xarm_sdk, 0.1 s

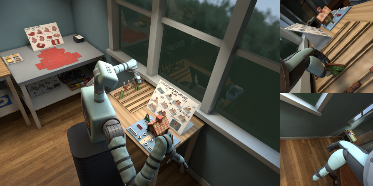R 307 -516 279, 0 0 -100, 70 -71 0, 81, tips 13 -10 103, 18 89 104, 3 90 105. L 520 479 100, 0 1 -100, -28 96 0, 21, tips 12 -23 105, 18 -57 105, 4 -56 105. Base. Camera -182 -951 1297, 35 68 -64, 91 -42 5
right.set_servo_cartesian([306.8, -515.7, 278.6, 179.9, 0.1, 44.4])
right.set_gripper_position(850)
right.move_thumb(12.6, -10.3, 103.3)
right.move_index(17.8, 89.0, 104.3)
right.move_middle(3.4, 89.6, 105.3)
left.set_servo_cartesian([520.5, 478.9, 99.9, 179.7, 0.1, -163.8])
left.set_gripper_position(223)
left.move_thumb(12.3, -22.8, 104.7)
left.move_index(18.1, -56.6, 105.3)
left.move_middle(3.8, -56.3, 105.2)
base.move(0.0, 0.0, 0.0)

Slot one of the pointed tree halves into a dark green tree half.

right.set_servo_cartesian([306.9, -515.7, 278.4, 179.9, 0.1, 44.4])
left.set_servo_cartesian([520.4, 478.3, 100.3, 179.9, 0.1, -164.0])
left.set_gripper_position(228)
left.move_thumb(12.5, -22.5, 104.7)
left.move_index(18.1, -56.6, 105.8)
base.move(0.1, 0.1, 0.0)
